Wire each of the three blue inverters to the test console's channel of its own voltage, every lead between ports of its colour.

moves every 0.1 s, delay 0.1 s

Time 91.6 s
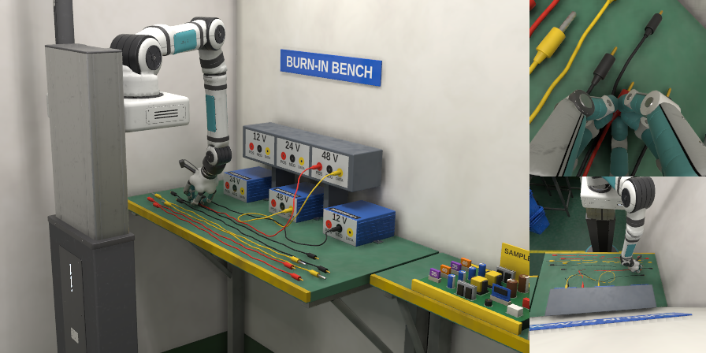C515 R443689870463577552591520536008t500489646i511497646m506509646r493513646l488495646e458540821

R500484498t500504498i494502497m497495497
R500483499t500504498m497495496
R500484499i494502496r503492496
R500489499
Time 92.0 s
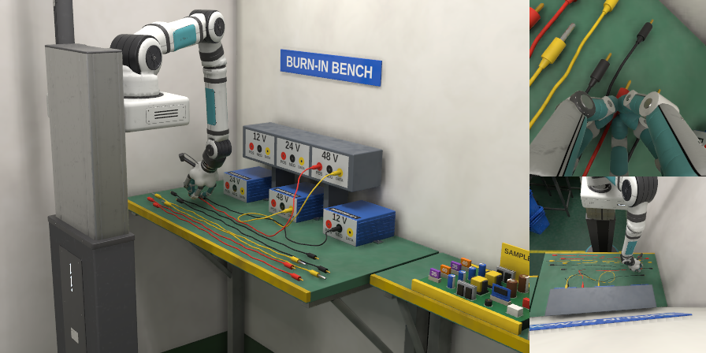C515 R443682870463577552591520536007t500490646i510497646m506508646r494512646l489495646e457535821

hold
Ri494502497
hold
R500498498
R503493495501504500500
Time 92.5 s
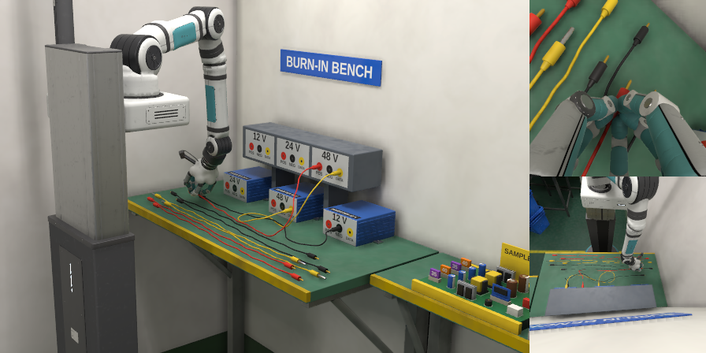C515 R443681870463577552591520536007t500490646i510497646m506508645r494512646l489495646e457532820

R507487491501508500500
R511484487500511501500
R515483484500515501500
R518484482501517500500
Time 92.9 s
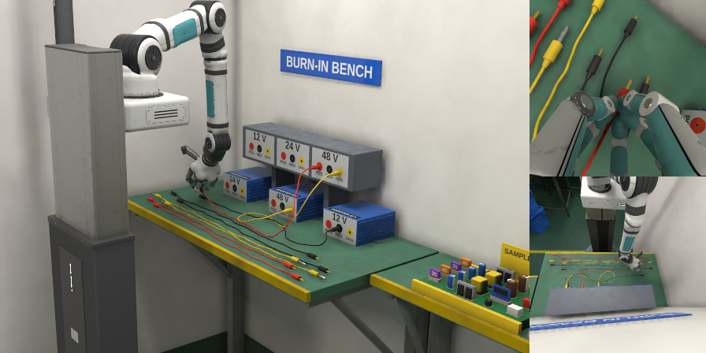C515 R447675866470576557595520523007t500490646i510497646m506508645r494512646l489494646e459528818

R519486482501517500500
R521489482500518500500
R522491482500518500500
R522493482501518500500
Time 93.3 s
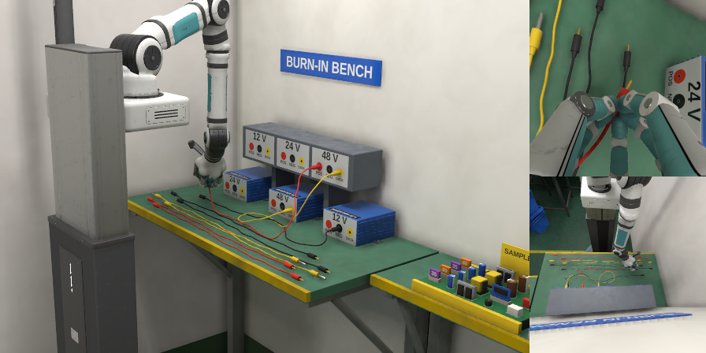C515 R457670859486576564598520497007t500489646i510497646m506508645r494512646l489494646e462521814

R522495483501518500500
R523496483501518500500
R523496483501518500500
R523497482501518499500
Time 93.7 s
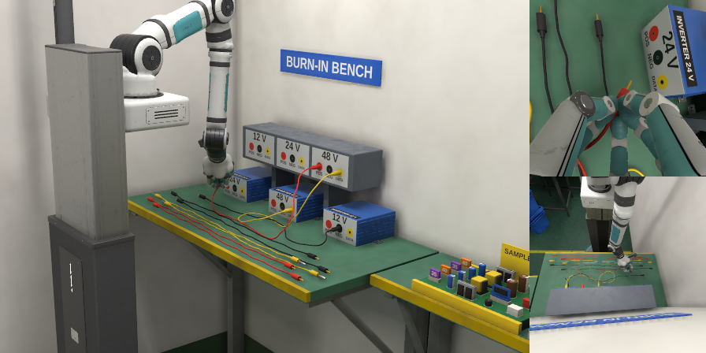C515 R468668851504575566593521471007t500489646i510497646m506508645r494512646l489494646e465519810

R523498483501518499500
R522499483500518500500
R523498484500518500500
R522498484501518499500
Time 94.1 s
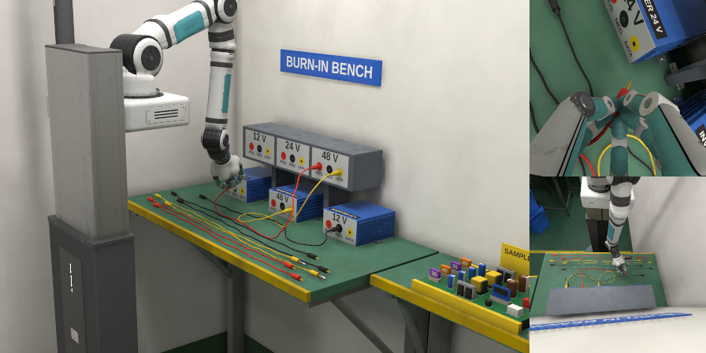C515 R478668844522575563582521447007t500489646i510497646m506508645r494512646l489494646e468519808

R522498484501518499500
R522499484500518500500
R522501485500518500500
R522504486500518499500
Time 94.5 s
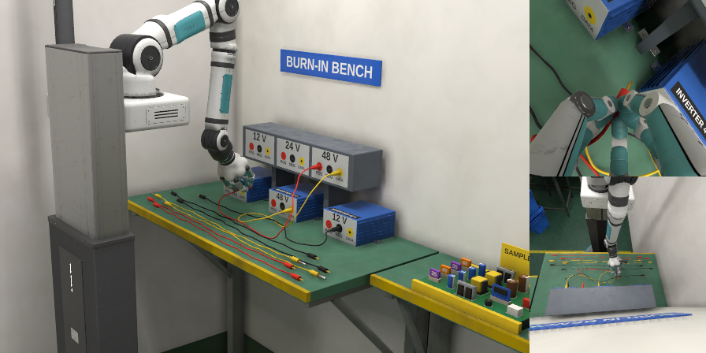C515 R489667837538574555564522427007t500489646i510497646m506508645r494512646l489494646e469519807

R522508487500518499500
R521517490500516499500
R518525492500513500500
R512525496500508500500
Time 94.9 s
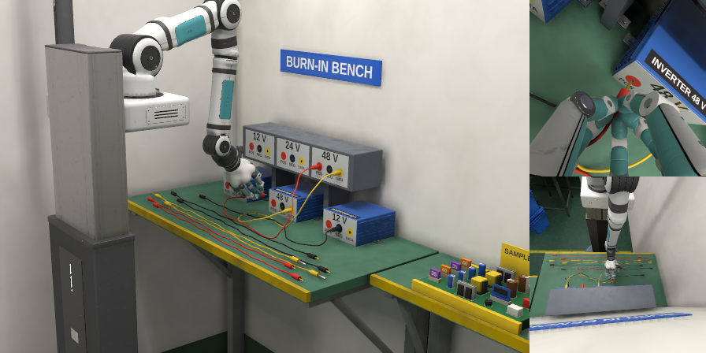C515 R499674832551574544544521413007t500489646i510497646m506508645r494512646l489494646e470524808

R506519499
R502510499
hold
hold
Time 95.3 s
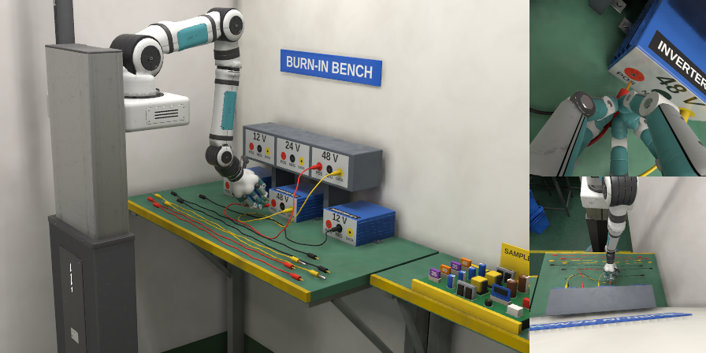C515 R502681832553574541540521411007t500489646i510497646m506508645r494512646l489494646e472533810

hold
R500499500502499497500
R501499501504498494500
R502499501503498495500
R502499500
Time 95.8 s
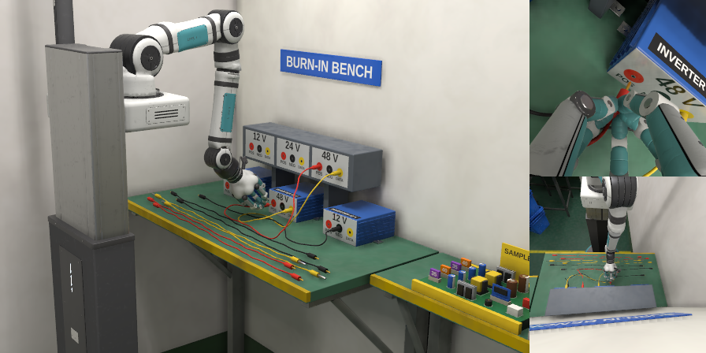C515 R502681832556570544542522412007t500489646i510497646m506508645r494512646l489494646e472535810

R502499500
R503499501
R505499503
R506499504
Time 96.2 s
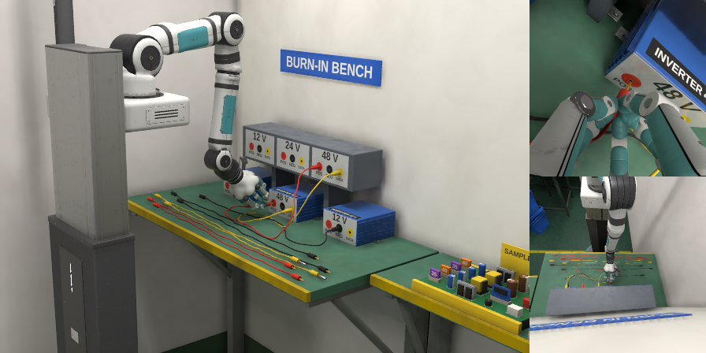C515 R503681833557569545543522413007t500489646i510497646m506508645r494512646l489494646e472536810

R507498504500500501500
R507497504
R507497504
R507497504
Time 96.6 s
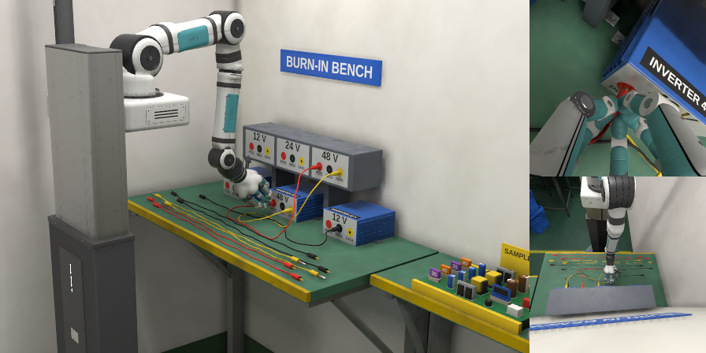C515 R506680835556569545543522412007t500490646i510497646m506508645r493512646l489495646e473535809

R508496505m497495497l507504496
R507496505
R507496504
Rt500504498
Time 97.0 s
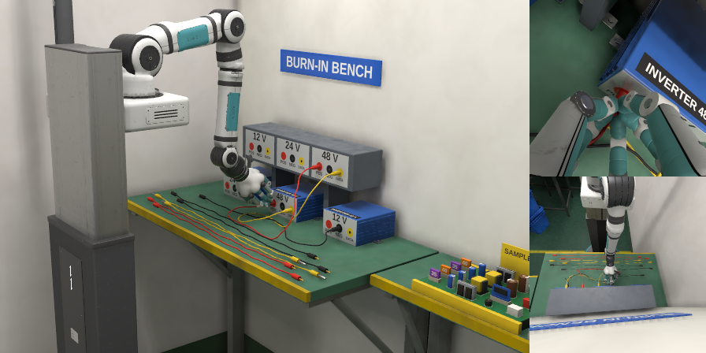C515 R507680836555570544543522412007t500490646i510497646m505508645r492512647l487495647e473534809

hold
Rt500502499i497501498m500498499r504495497l506502497
hold
R504499503t500499500i500500499m502501500r502497498l503501498
R502500501t500493500i506498500m505505501r499501499l498499499
R500501499t500490501i509497501m507508502r497504500l494498500
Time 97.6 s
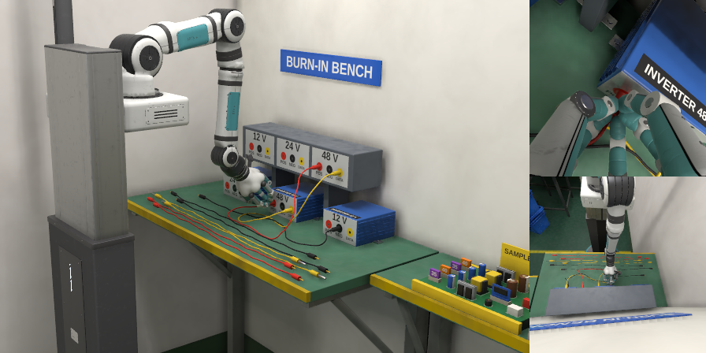C515 R507679836556570545543522412009t500489646i511497646m505509645r491513647l486495647e473534809

R498501497t500491501i508497501m506507502r497504500l494498500
R494501495r497504500l494499500
R492498493t500498500m502502500l497500500
R491490494500499500500r499501500l499500500
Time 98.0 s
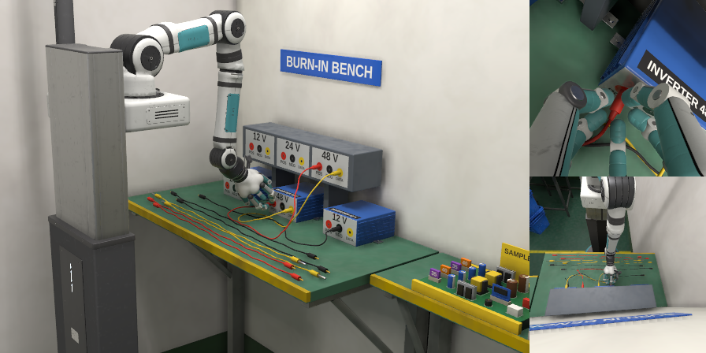C515 R506680835556569545543522412025t500479647i520494647m511516647r488517646l480493646e473535809

R490482497500496500500
R486477502500491500500
R481477506500487501500
R480482509499484501500
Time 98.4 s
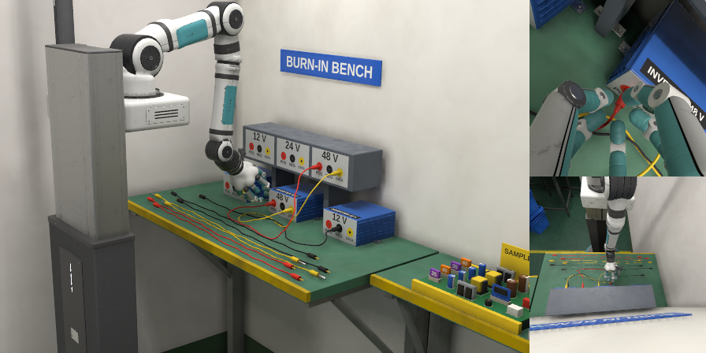C515 R500672836551570550551522417027t500479647i520494647m512517646r487517647l479493646e472528808

R481488511499483501500
R482492513499483501500
R483494514500482501500
R482497513500482501500
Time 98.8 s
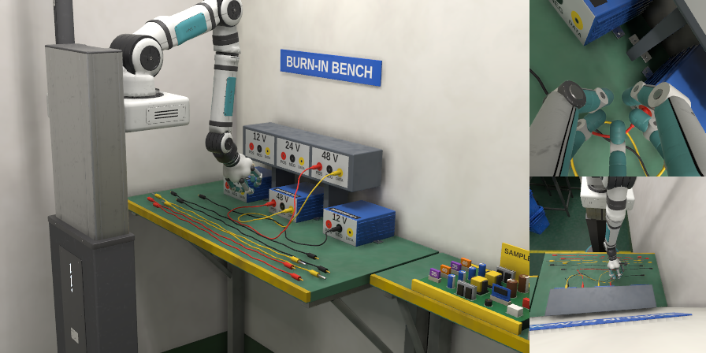C515 R491667842536571560570521432027t500479647i520494647m512517646r487517647l479493646e471521806

R483498514499482501500
R484499515499482501500
R484499515499482501500
R483500514499482501500
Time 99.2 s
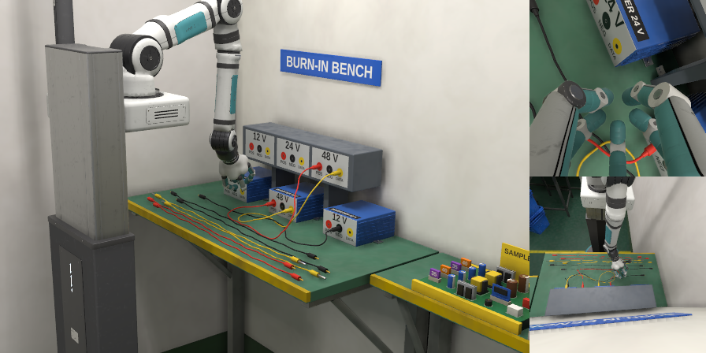C515 R483667849518573566586521453027t500479647i520494647m512517646r487517647l479493646e471520805

R484501514499483500500
R484502514499483500500
R484503515499482501500
R483503515499482501500
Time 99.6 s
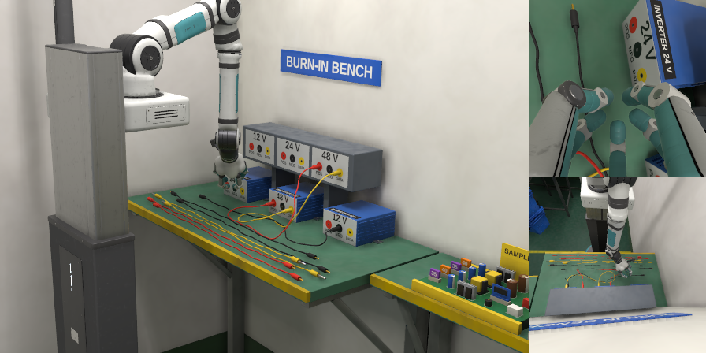C515 R476668856500574567595521478027t500479647i520494647m512517646r487517647l479493646e470520806

R484503515499482500500
R484504514499482500500
R484505514500483500500
R484505515500483500500
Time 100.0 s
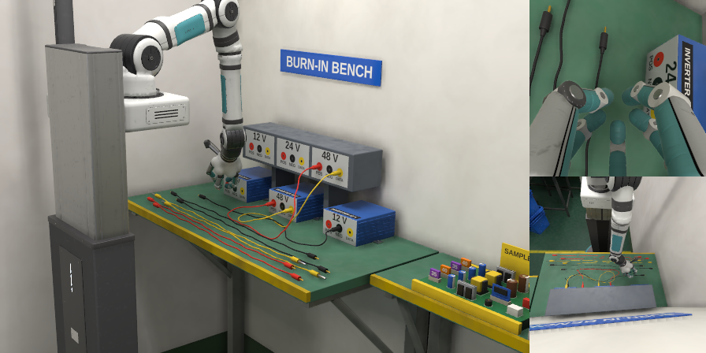C515 R468671863482575564598520504027t500479647i520494647m512517646r487517647l479493646e468523809

R484505515499483500500
R485505513499484499500
R487504512499485499500
R490503509499489500500
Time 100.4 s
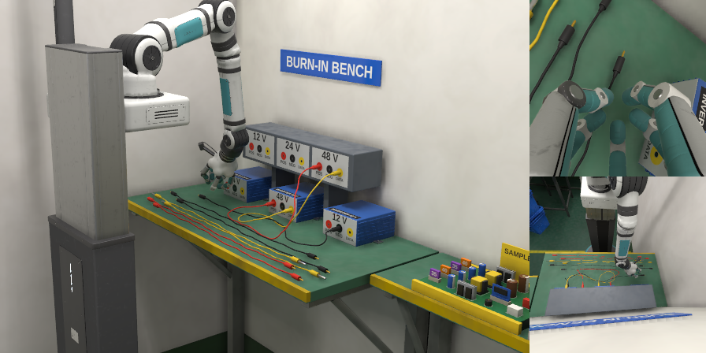C515 R461673869467576556594520528027t500479647i520494647m512517646r487517647l479493646e466527813

R492502505500492500500
R496500502
R499499500500499500500
hold
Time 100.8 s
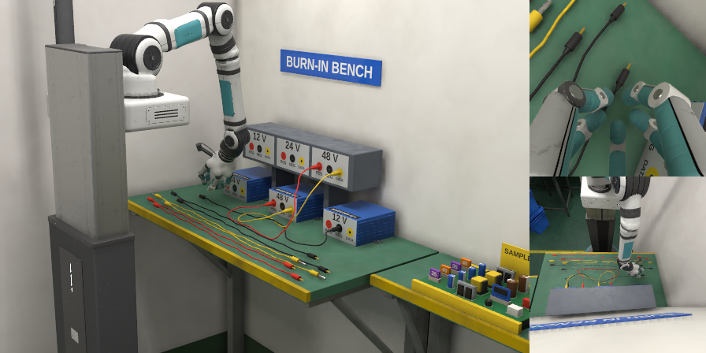C515 R458674872462576552591520537027t500479647i520494647m512517646r487517647l479493646e464529815

hold
R497500504
R494502510
R490505515
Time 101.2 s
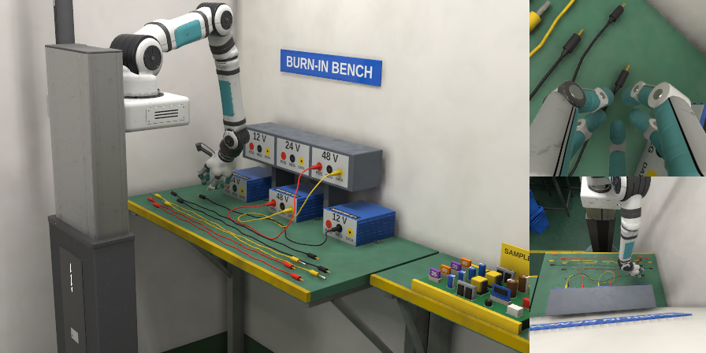C515 R457675874462577552591520537027t500479647i520494647m512517646r487517647l479493646e464529815

R489508518
R489513519
R490518517
R493519511
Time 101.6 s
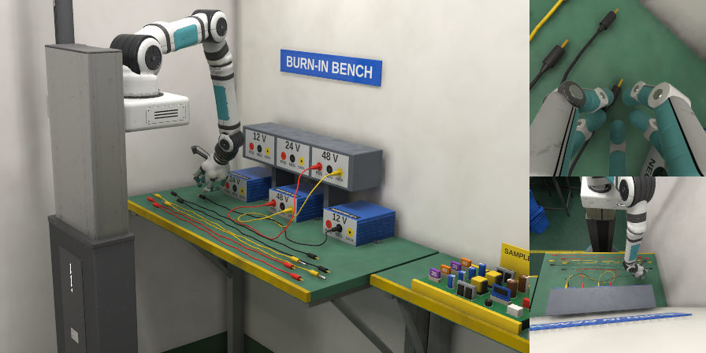C515 R452680882462577552591520537027t500479647i520494647m512517646r487517647l480493646e459535819

R496517505
R498513501
R499509500t500502500i498500500m499499500r501499500l501500500
R500505499t500505500i495501500m497496500r503496500l504501500
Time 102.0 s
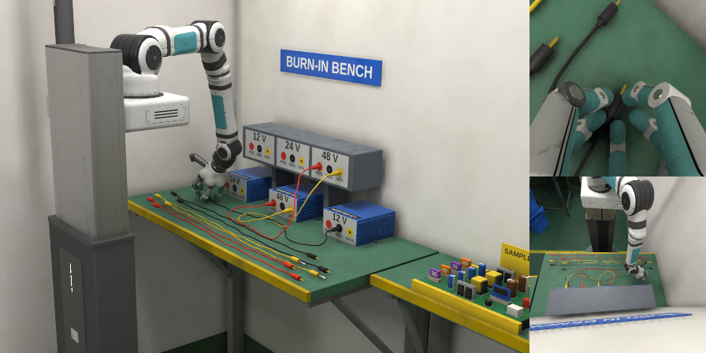C515 R451687885462577552591520537027t500479647i520494647m512517646r487517647l480493646e458543822

R501502498t500505500m497495500r505494500l507503500
R501502497t500505500i495502500m497496500r502496501l508503501
Rt500505500i495502500m497496500r499500500l498501501
R500501498t500505500i495502500m497496500
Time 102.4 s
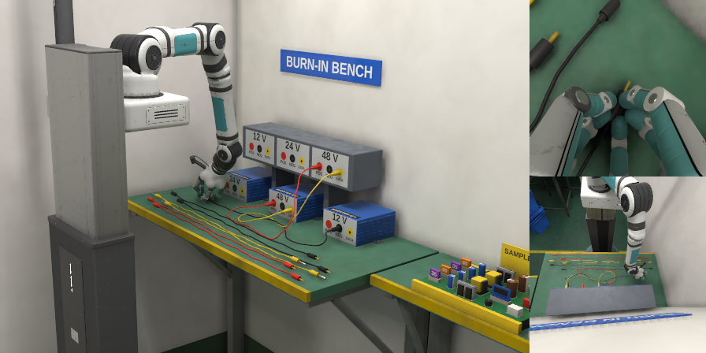C515 R451689884462577552591520537015t500485647i515495647m509513647r493513647l487494647e458545822

Rt500502498i496501497m497497497r501495498l503503497
R500497498t500503497i494502496m496495496r503492497l507504497
R500493498i495502496m497496496
R500488498t500500499i499501499m500499499r501496498l503503499
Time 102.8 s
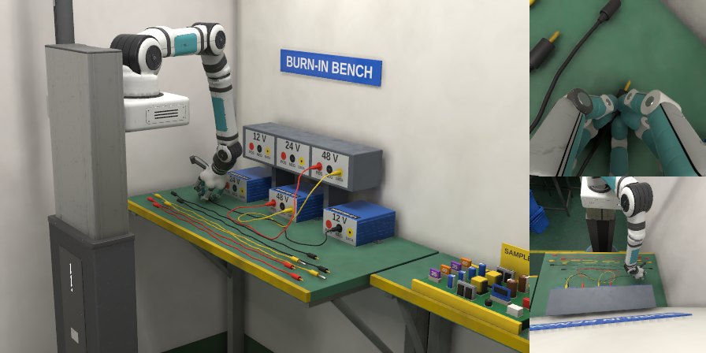C515 R451688884462577552591520537009t500488645i511496645m507509645r494512646l488494646e458545822

R500485498t500502499i497501498m498498498r502494497l505504497
R500483499t500503499i496502498m497497498r503493497l506504497
R500483499
R500489498
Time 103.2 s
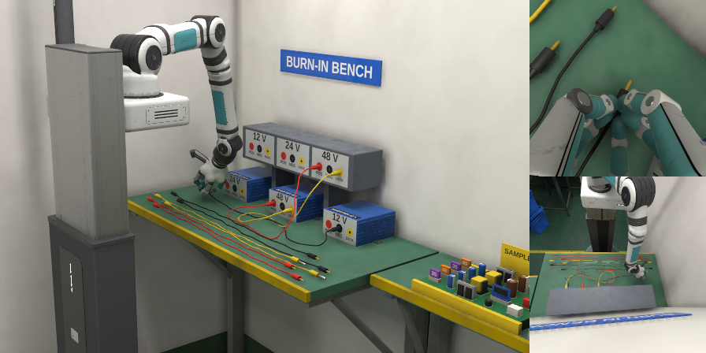C515 R451682884462577552591520537008t500488645i511496645m507509645r494512646l489494646e458539821

Rt500503498i496502497m497496497
R500499499i495502497m497496497r503492496l506504496
Rm497496498
hold
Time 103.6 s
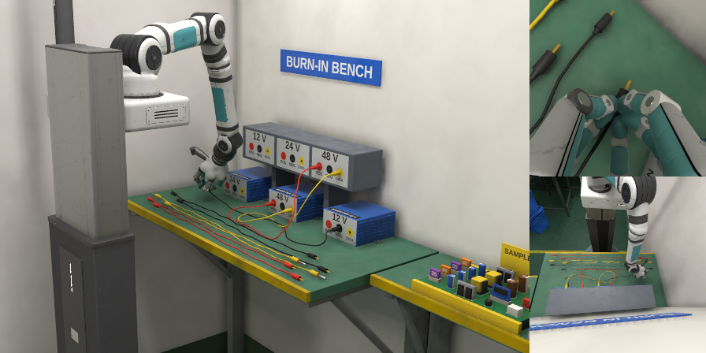C515 R451681884462577552591520537008t500488645i510496645m507508644r494512646l489494646e458537821

R502493496500503500500
R505486492500507500500
R508480488500511500500
R510477486500515500500
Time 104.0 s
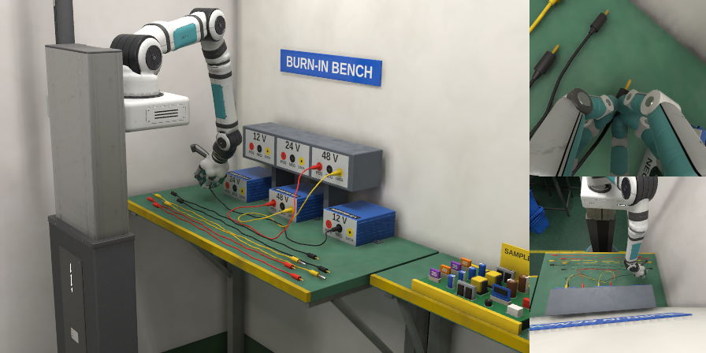C515 R453677882466577554593520530008t500488645i510496645m507508645r494512646l489494646e458533820

R511476486501517500500
R510476487501518500500
R510477488500518500500
R510479488500518500500
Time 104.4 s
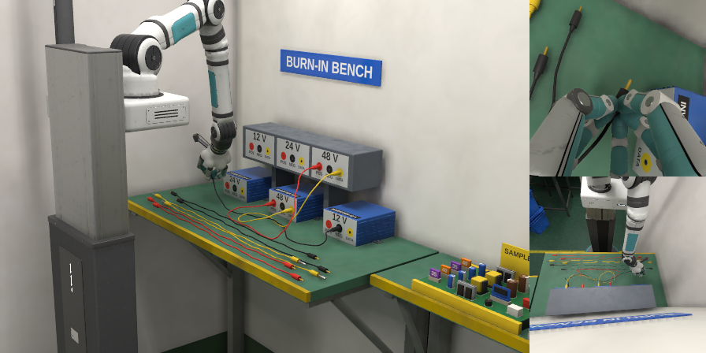C515 R458667877481576562598520505008t500488645i510496645m506508645r494512646l489494646e457522816

R510480489500518500500
R510481489500518500500
R510482490500518500500
R510483490500518500500
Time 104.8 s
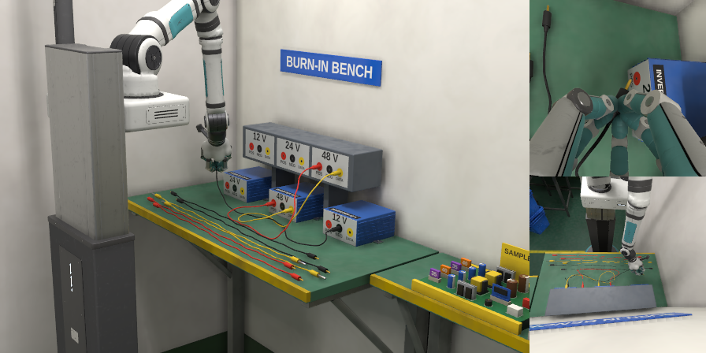C515 R464658872499576564595520478008t500488645i510496645m506508645r494512646l489494646e454512813

R510484490500518500500
R510485490500518500500
R510485491500518500500
R511486492501518499500
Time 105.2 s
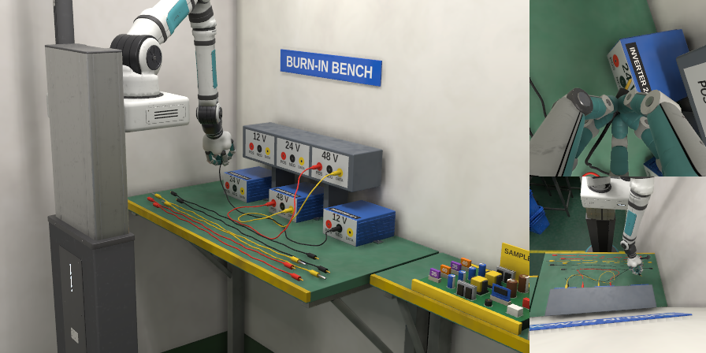C515 R469652868516576562586520453008t500488645i510496645m506508645r494512646l489494646e450505811

R511487491500518499500
R511488491500518500500
R511488492500518500500
R512489493500519500500
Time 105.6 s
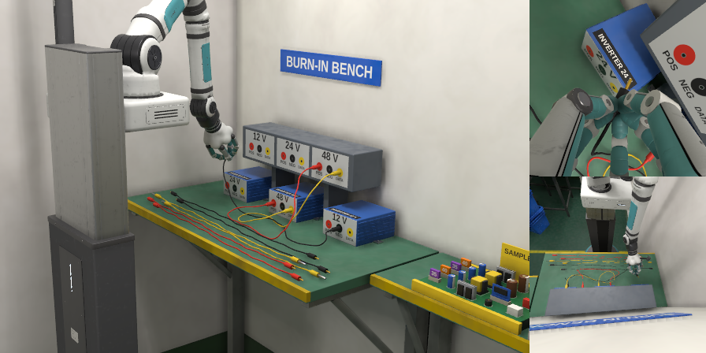C515 R474646865533576556570521431008t500488645i510496645m506508645r494511646l489494646e445500810

R513490494500519500500l506504497
R515490495500518499500t500503499
R519491498500517499500
R522493502500515500500
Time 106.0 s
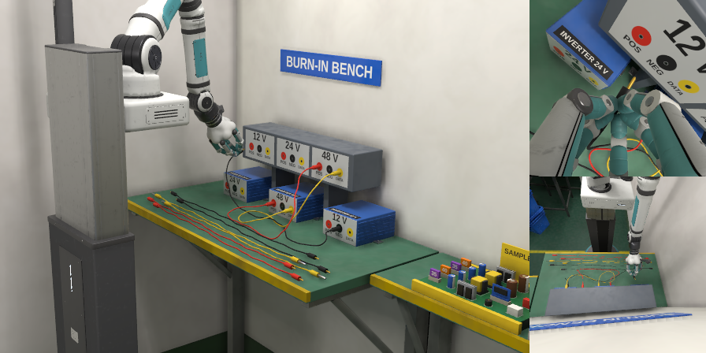C515 R481642863547576545548520415007t500489645i510496645m506508645r494510646l489495646e441497809

R521495505500511500500t500501499i499501499m499500499r501497498l503502498
R518497507500506500500t500500502i501500502m500501502r498500501l498501501
R510498505t500500501i500501500m499500500r500497499l501502499
Rt500502499i498501499m498498499r502496498l504502498
